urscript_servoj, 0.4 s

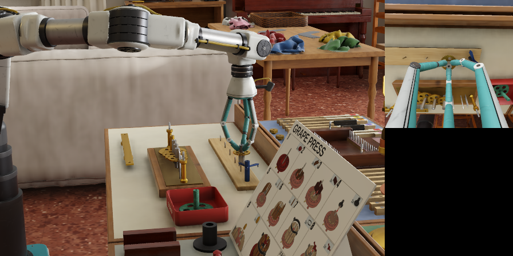R joints 105 42 -113 59 -76 78 -38, 693 -324 90, 0 0 -100, -60 -80 0, 9, tips 0 -11 199, 9 5 200, -10 5 200. Torso joints 257. Camera 84 -1965 616, 26 93 -26, 96 -28 -2
servoj([1.8299, 0.7393, -1.9740, 1.0368, -1.3299, 1.3588, -0.6697])
rq_move(241)
set_thumb([0.000, -0.011, 0.199])
set_index([0.009, 0.005, 0.200])
set_middle([-0.010, 0.005, 0.200])
set_torso([0.257])

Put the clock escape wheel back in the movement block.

servoj([1.9267, 0.8286, -1.9646, 1.2069, -1.3514, 1.4259, -0.5903])
rq_move(255)
set_thumb([0.000, -0.006, 0.197])
set_index([-0.002, -0.001, 0.196])
set_middle([0.000, 0.000, 0.196])
